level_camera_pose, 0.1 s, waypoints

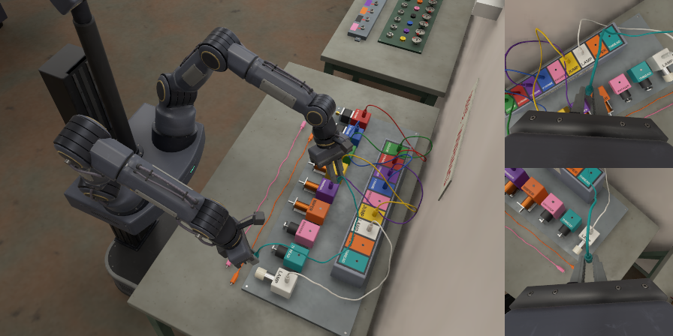R 1 1038 496, 42 91 3, 30 -11 -95, 13. L 244 1027 741, 30 90 -30, -87 13 -48, 13. Base. Camera 1262, 0 80 60, 100 0 0
R500759374542591503530489405013 L561757435530590470413513452013 B500500500

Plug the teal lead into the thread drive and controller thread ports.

R513763383545589503528489405000 L565758416532588466414512450000 B500499500
